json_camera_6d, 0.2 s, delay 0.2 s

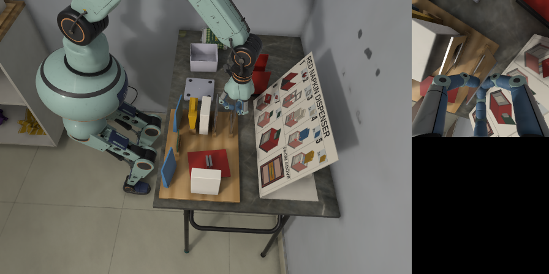R 103 -97 1036, -5 57 82, 100 7 1, 1, tips 0 -10 132, 7 5 131, -5 5 132. Base. Camera 901, 4 -57 -82
{"arm": {"position": [0.103, -0.097, 1.036], "rotation": [0.051, -0.818, 0.574, 0.998, 0.069, 0.010], "gripper": 0.001, "thumb": [0.000, -0.010, 0.132], "index": [0.007, 0.005, 0.131], "middle": [-0.005, 0.005, 0.132]}, "base": [0.000, 0.000, 0.000]}

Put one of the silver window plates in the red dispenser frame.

{"arm": {"position": [0.104, -0.115, 1.010], "rotation": [0.051, -0.817, 0.574, 0.998, 0.069, 0.010], "gripper": 0.000, "thumb": [0.000, -0.003, 0.128], "index": [-0.002, -0.001, 0.124], "middle": [0.004, -0.002, 0.124]}, "base": [0.000, 0.000, 0.000]}
